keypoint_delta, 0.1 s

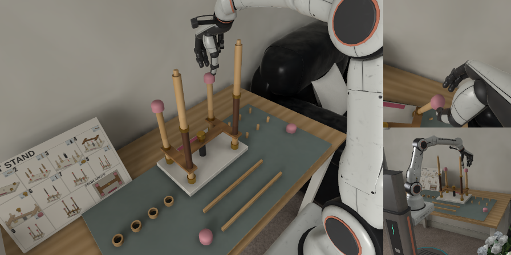R 27 403 827, 0 100 0, -39 0 92, 57, tips 22 28 176, 34 106 178, 9 106 178, -14 57 93, -31 56 84. Base. Camera 781, -6 65 76, 100 9 0

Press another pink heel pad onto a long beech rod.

R501511500498500503502500495t500500500i500500500r500500500l500500500 B500500500
